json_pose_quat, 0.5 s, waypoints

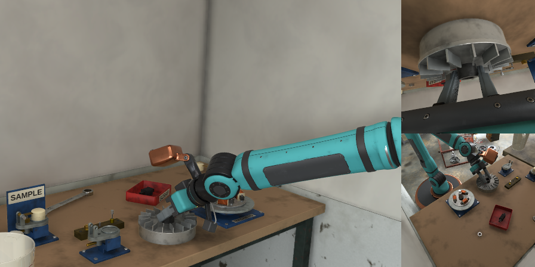R 639 -79 50, 72 -24 -65, 32 95 0, 34. Camera 90 1046 559, 38 -90 -23, -92 -40 5
{"arm": {"position": [0.639, -0.079, 0.050], "rotation": [0.416, 0.145, 0.895, -0.067], "gripper": 0.034}}

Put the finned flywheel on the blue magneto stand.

{"arm": {"position": [0.637, -0.083, 0.121], "rotation": [0.418, 0.153, 0.892, -0.072], "gripper": 0.000}}
